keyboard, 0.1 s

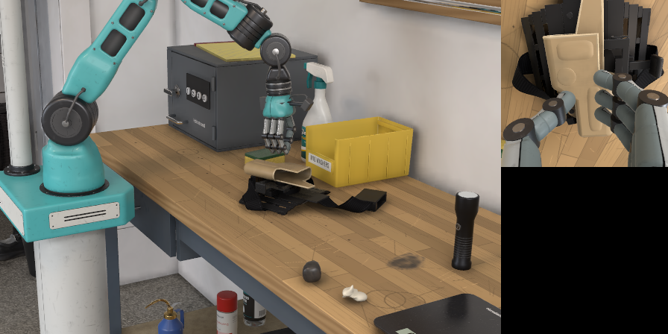R 81 540 1880, 9 99 -6, -61 1 -80, 17, tips 0 -16 122, 19 15 123, 0 16 123, -19 15 123. Camera 667, 0 30 95, 100 -1 0

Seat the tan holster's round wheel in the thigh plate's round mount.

> x3
